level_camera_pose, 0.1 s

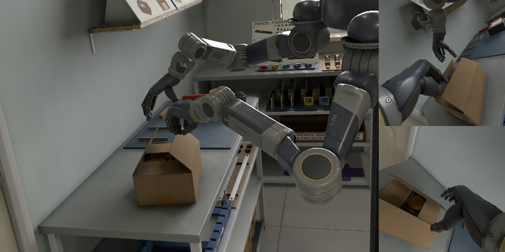R -131 443 1389, 0 100 0, -99 0 10, 83, tips 15 -2 125, 21 96 126, 4 96 126, -13 96 122, -27 94 107. L -61 442 1225, -27 87 42, 47 50 -73, 0, tips 12 -44 122, 23 -50 125, 4 -51 126, -12 -51 122, -28 -52 109. Base. Camera 668, -4 33 94, 99 11 0
R467611597500600500401500510083t500500500i500500500m500500500r500500500l500500500 L485611556473587542547550427000t500500500i500500500m500500500r500500500l500500500 B500500500

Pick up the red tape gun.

Rl499503498 Li500501501m500502499
